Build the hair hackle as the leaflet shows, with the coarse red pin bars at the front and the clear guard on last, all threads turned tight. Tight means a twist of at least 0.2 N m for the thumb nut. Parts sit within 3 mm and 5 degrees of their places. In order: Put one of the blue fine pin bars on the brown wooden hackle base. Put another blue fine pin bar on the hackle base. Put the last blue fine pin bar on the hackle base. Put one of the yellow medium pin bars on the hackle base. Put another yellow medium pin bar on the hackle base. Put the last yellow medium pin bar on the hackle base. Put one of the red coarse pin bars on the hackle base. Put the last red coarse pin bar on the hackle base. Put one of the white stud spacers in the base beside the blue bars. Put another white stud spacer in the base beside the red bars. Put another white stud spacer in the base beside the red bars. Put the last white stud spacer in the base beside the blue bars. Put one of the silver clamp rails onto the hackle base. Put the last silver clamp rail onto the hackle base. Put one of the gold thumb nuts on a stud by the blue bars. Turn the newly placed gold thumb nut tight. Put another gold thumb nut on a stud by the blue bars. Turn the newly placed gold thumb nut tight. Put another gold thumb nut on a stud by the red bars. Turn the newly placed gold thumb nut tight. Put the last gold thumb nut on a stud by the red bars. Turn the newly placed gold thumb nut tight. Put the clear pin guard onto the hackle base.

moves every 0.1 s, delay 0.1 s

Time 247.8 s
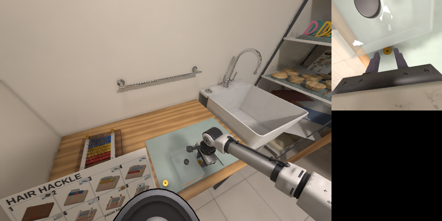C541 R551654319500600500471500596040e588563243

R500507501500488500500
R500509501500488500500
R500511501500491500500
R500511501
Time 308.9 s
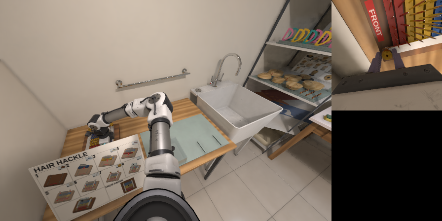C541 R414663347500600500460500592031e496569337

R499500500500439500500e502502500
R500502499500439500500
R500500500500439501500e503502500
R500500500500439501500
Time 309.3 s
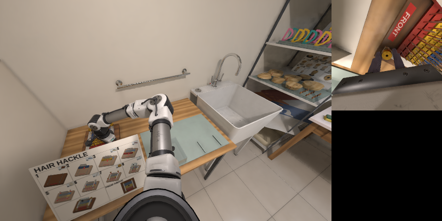C541 R414663347500600500405500531031e497571337

R500500500501439500500e502501500
R500501500501439500500
R500500500501438500500e501502500
R500500500500451500500
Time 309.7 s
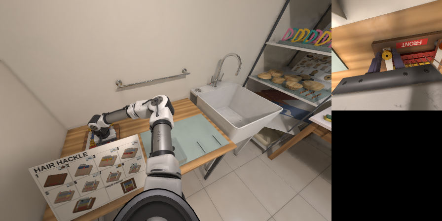C541 R414663347500600500414500450031e497572337

R500500500500474500500
hold
hold
hold
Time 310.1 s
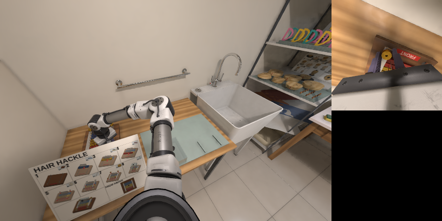C541 R414663347500600500444500417031e498573337

R500500500500500500469
hold
hold
hold
hold
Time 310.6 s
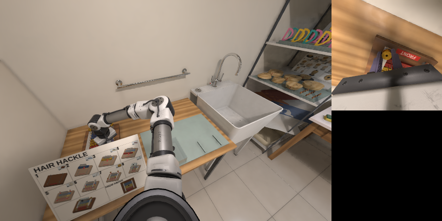C541 R414663347500600500444500417025e498573337

hold
R500500500500513500500
R500500500500535500500e498497500
R500500500499553500500e497496500
R500500500499560500500
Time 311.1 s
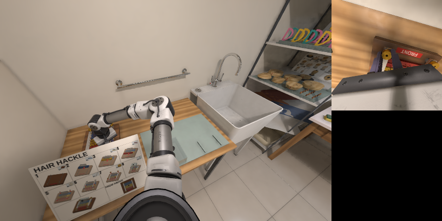C541 R414663347500600500428500431024e498573337

R500500500500561500500e498497500
R500500500500562500500e498494499
R500500500499562500500
R501500500499561500500e498497500
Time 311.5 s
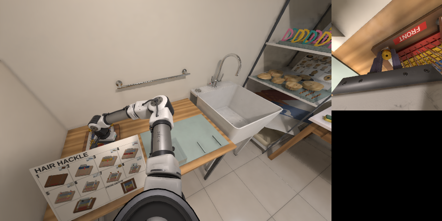C541 R414664347500600500400500507024e497571337

R501500500499561500500
R501500500500561500500e497495500
R501500500499561500500e498494499
R501500500499561500500
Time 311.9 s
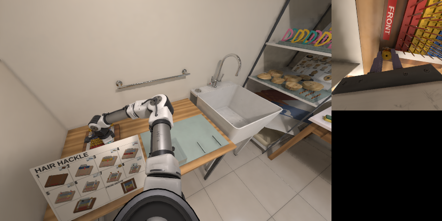C541 R414664348500600500439500579024e496571337

R501500500499561500500e499494499
R501500500499561500500
R501500500499561499500e498493499
R501500499499562500500
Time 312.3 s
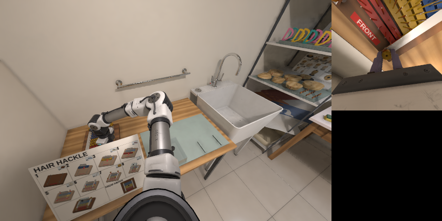C541 R414663348500600500519500598024e495567337

R501500499499562500500e497493499
R501500499499561500500
R501500499499561500500e496493499
R501500499499561500500
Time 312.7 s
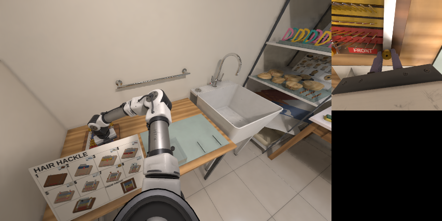C541 R414663348500600501586500551024e494565336

R500500499499561500500e496491498
R500500499499561500500
R500500499499561501500e496491498
R500500499499561501500
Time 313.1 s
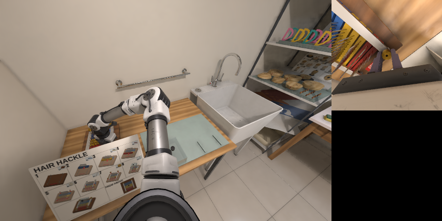C541 R414663348500600501595500469024e492562336

R500500499499561500500e495491498
R500500499499561500500e494489497
R500500499499549500500
R500500499500527500500
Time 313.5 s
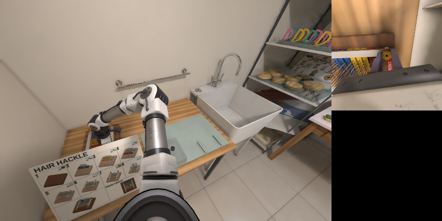C541 R414664348500600500540500409024e490558335

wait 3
R500500499500499500510
R500500499500499500507
hold
hold
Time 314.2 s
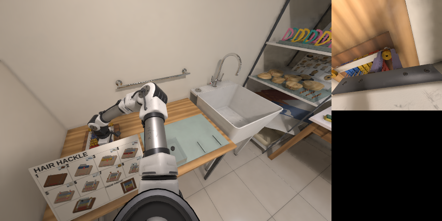C541 R414664348500600500518500402024e489557335

hold
hold
R500500501500487500500
R500500501500465500500e504506502
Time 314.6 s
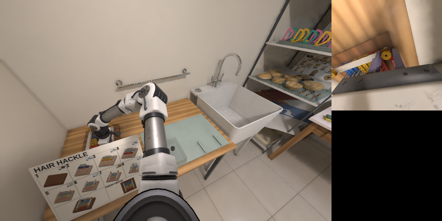C541 R414664347500600500518500402031e489557335

R500500500500447500500
R500500500500440500500e506508502
R500500500500439500500
R500500500500439500500e505509502
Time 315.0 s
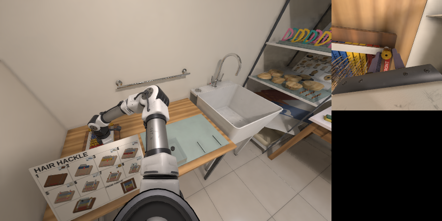C541 R414664347500600500572500430031e491560336

R500500500500439500500e505509502
R500500501500439500500e504505501
R500500500500439500500
R500500500500439500500e504506501
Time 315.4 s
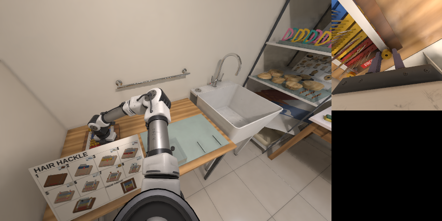C541 R414664347500600500600500507031e493564336

R500501500500439500500
R500500500500439500500e503506501
R500500500500439500500
R500500500500439500500e503503500
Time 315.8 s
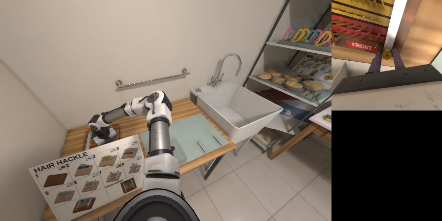C541 R414664347500600500561500579031e495567337

R500500500500439501500
R500500500501439500500e503502500
R500500500501439500500
R500500500500439500500e500504501
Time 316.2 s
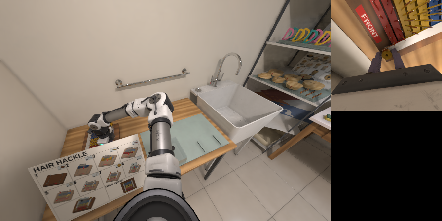C541 R414663347500600500481500598031e496568337

R500500501500439500500
R500500500500439500500e502501500
R500501499500439500500
R500500500501438500500e501502500
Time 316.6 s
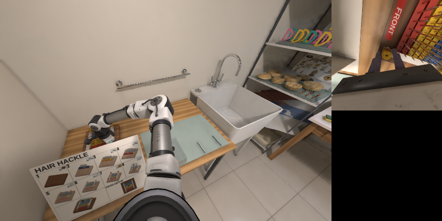C541 R414664347500600500414500551031e497572337

R500500501500439501500
R500500501500439500500e501501500
R500500500500439500500
R499500500501439500500e500501500
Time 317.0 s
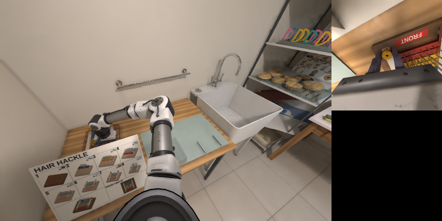C541 R414664347500600499405500469031e497573337

R500500500500451501500
R500500500500474500500
R501500500500492500500
R500500500
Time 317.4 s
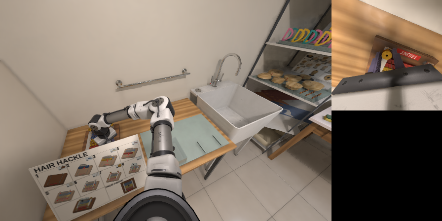C541 R414664347500600500443500418031e498574337

hold
R500500500500501500469
hold
hold
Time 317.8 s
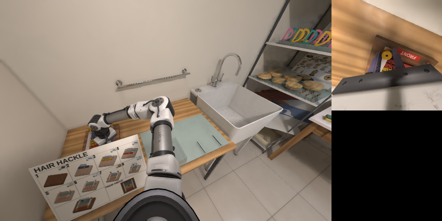C541 R414664347500600500443500418031e498574337

hold
hold
hold
R500500500500504500500
R500500500500523500500e498497500
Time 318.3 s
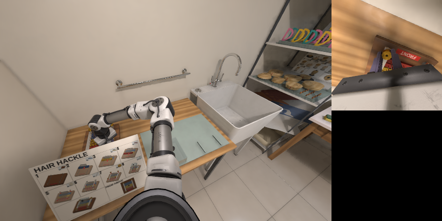C541 R414664347500600500442500419024e498574337

R500500500500545500500
R500500500500558500500e498496500
R500500500500561500500e497496500
R500500500499561500500e499493499
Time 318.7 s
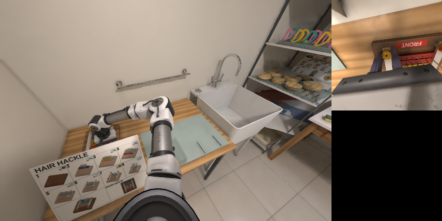C541 R414665347500600500406500466024e498574337

R500500500499561500500
R500500500499561500500e498498500
R501500500500561500500
R501500500500561500500e497496500
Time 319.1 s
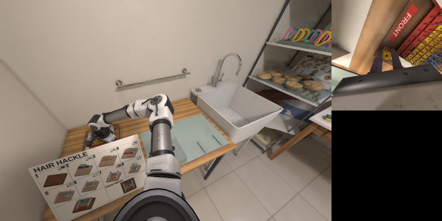C541 R414664347500600500412500547024e497572337

R501500500499561500500e498494499
R501500500499561500500
R501500500499562500500e499494499
R501500500499562500500
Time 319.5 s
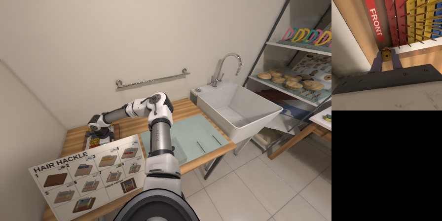C541 R414664347500600500477500597024e496569337

R501500500499561500500e497496500
R501500499499561500500e497496500
R501500499499561500500e497493499
R501500499499561500500
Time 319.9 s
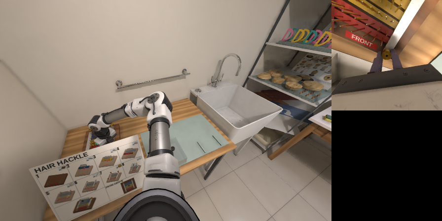C541 R414664348500600501558499582024e495568337

R501500499499561500500e498494499
R501500499499561501500e497493499
R501500499499562501500
R500500499499562501500e497494499
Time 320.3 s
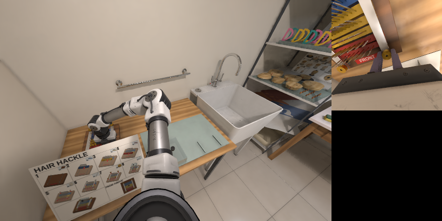C541 R414664348500600501599500511024e493564336

R500500499499561501500e496490498
R500500499499561501500
R500500499499561501500e496492498
R500500499499561500500
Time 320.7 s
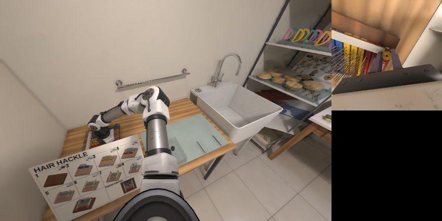C541 R414664348500600500574500433024e492561336

R500500499499557500500e494492498
R500500499499538500500
hold
R500500499500503500500
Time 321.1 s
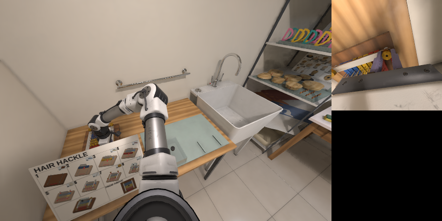C541 R414664348500600500519500402024e490558335

hold
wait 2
R500500499499500500510
R500500499499500500507
hold
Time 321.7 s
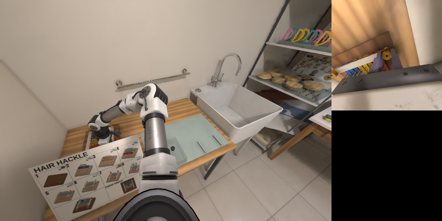C541 R414664348500600500517500402025e490558335

R500500500500499500500
R500500501500487500500
R500500501500465500500e503504501
R500500500500447500500
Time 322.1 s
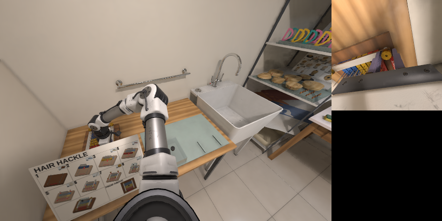C541 R414664347500600500529500404031e490559335

R500500500500440501500e506508502
R500500500500439500500
R500500501501439500500e505508502
R500500500501439500500e504508502
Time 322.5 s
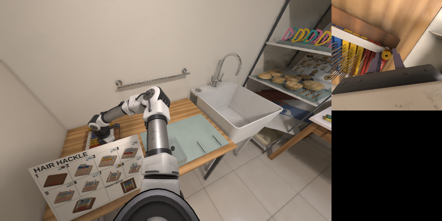C541 R414664347500600500590500456031e492562336

R500500500500439500500e504506501
R500500500500439500500
R500500500500439500500e504507501
R500500500500439500500
